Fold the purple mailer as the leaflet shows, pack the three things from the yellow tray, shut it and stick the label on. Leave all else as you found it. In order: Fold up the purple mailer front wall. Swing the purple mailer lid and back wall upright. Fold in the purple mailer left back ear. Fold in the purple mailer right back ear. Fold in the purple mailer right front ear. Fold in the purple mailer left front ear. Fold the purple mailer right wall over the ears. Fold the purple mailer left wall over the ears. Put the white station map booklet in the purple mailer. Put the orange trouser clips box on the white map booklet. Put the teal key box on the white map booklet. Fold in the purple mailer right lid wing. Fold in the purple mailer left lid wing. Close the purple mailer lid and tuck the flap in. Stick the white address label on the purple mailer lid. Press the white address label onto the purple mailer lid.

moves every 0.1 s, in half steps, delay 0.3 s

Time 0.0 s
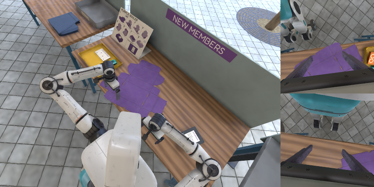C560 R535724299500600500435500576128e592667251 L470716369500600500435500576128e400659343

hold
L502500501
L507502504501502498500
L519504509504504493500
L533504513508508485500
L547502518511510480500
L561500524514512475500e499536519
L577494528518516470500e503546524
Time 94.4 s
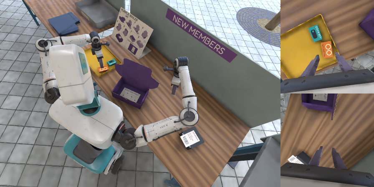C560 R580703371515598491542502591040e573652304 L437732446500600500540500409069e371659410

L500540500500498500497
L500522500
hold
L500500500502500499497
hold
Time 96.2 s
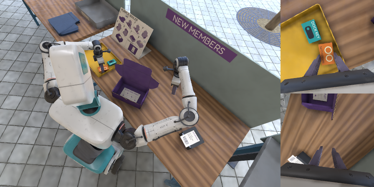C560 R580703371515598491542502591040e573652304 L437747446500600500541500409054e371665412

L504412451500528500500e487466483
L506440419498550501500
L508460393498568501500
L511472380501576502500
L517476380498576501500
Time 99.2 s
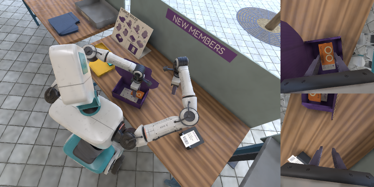C560 R580703371515598491542502591040e573652303 L513729377500600500458500409054e441649396

L500524500
hold
hold
hold
hold
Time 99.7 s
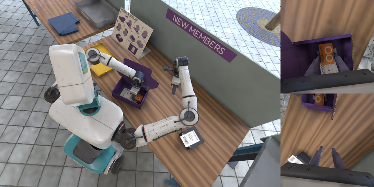C560 R580703371515598491542502591040e573652303 L513745378500600500458499409054e443658398

L500490500
L498442501
L492392500
L468384497e457434496
L442404500500500500525
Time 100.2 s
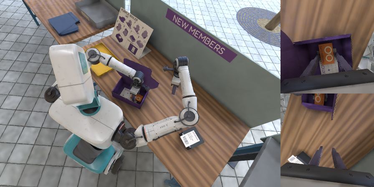C560 R580703371515598491542502591040e573652304 L513743378499600500458499409068e443658398

L413436517
L388466537
L377486549
L375496551
L376500553e373506522
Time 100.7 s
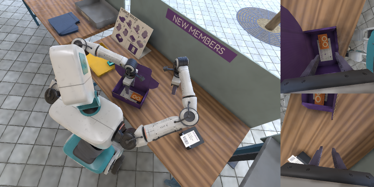C560 R580703371515598491542502591040e573652304 L498718381501600500458500409068e429643400

L374500555e370510511
L374500555
L377502557
L391504563
L414506571499506502500
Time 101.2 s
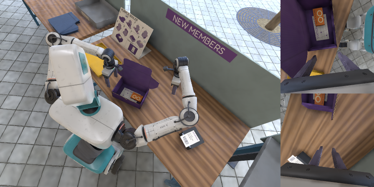C560 R580703371515598491542502591040e573652304 L464716395501600500458500409093e393644408

L458512591501516504500e468526499
L498520613501526504500e516514512
L522522625501532502500e547514524
L532524630501532502500e560516528
L534524632502532501500e570518527
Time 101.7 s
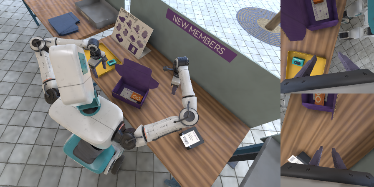C560 R580703371515598491542502591040e573652303 L443718416501600500451500413093e368653407

L536524629502532499500e578522525
L533522620502530499500e583520520
L531520612504526501500
L524518589504520501500
L516514556504514499500
